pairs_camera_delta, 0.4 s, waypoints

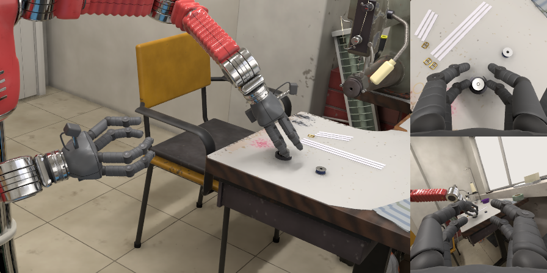R -123 4 1074, 90 -31 30, 43 64 -64, 44, tips 18 -30 147, 18 30 147, -18 30 147, -18 -30 146. L 210 19 1378, 55 76 35, 1 41 -91, 32, tips 18 24 147, 18 -24 147, -18 -24 147, -18 24 147. Camera 608, 7 -91 -41

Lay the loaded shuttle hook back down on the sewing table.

R: position x=-1 y=+0 z=+0 rotation rx=-0.5 ry=+0.2 rz=-0.2 thumb thumb_x=+0 thumb_y=+0 thumb_z=+0 index index_x=+0 index_y=+0 index_z=+0 middle middle_x=+0 middle_y=+0 middle_z=+0 ring ring_x=+0 ring_y=-1 ring_z=+1 | L: position x=-4 y=-39 z=-17 grip=+16 thumb thumb_x=+0 thumb_y=+8 thumb_z=+0 index index_x=+0 index_y=-9 index_z=+0 middle middle_x=+0 middle_y=-9 middle_z=+0 ring ring_x=+0 ring_y=+9 ring_z=+0
